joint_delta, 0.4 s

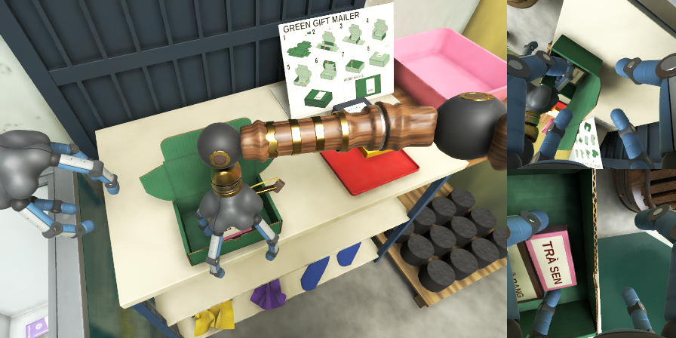R joints 20 66 -91 82 77 -89 -59, 644 24 863, -20 4 -98, -52 84 14, 146, tips 0 -83 179, 83 0 179, 0 83 179, -83 -1 178. L joints 42 73 -73 68 95 -95 -88, 794 256 1046, -13 -45 -88, 36 81 -47, 90, tips 0 55 179, 55 0 179, 0 -55 179, -55 0 179. Torso joints 394. Base. Camera 362 152 1530, 53 -32 -78, -53 -85 0

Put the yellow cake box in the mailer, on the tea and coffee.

R503513515518511479511501t500500500i500500501m500500501r500501500 Lt500500500i500500500m499500500r500500500 B500500500
